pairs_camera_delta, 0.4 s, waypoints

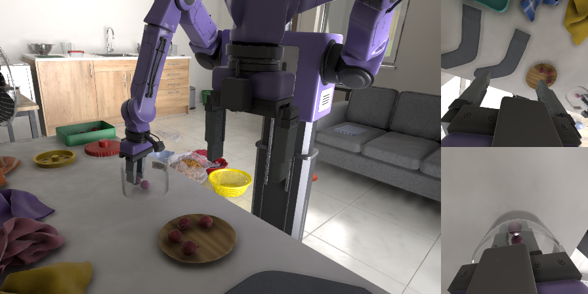R -259 89 920, -15 91 39, 41 -30 86, 29. L 35 18 418, -5 94 35, -81 -24 54, 94. Base. Camera 1234, 5 -94 -35

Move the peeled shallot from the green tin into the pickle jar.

R: position x=+0 y=+3 z=+1 rotation rx=+0.0 ry=+0.0 rz=+0.0 grip=-1 | L: position x=+1 y=+0 z=+0 rotation rx=+0.0 ry=+0.0 rz=+0.1 | base forward=+0 left=+0 turn_left=+0.0
